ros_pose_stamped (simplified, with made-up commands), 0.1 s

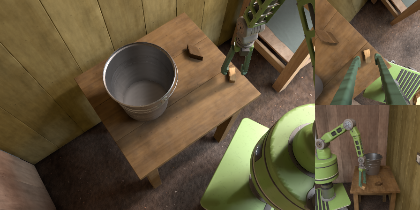R 430 -310 812, 0 0 -100, -88 -47 0, 62. Camera 336 409 1997, 24 -31 -92, -86 -51 -5
pose: {position: {x: 0.4295, y: -0.3104, z: 0.8123}, orientation: {x: 0.857, y: -0.515, z: -0.003, w: 0.000}}
gripper: {position: 0.0619}

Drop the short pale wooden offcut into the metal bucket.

pose: {position: {x: 0.4288, y: -0.3101, z: 0.8126}, orientation: {x: 0.857, y: -0.515, z: -0.002, w: 0.001}}
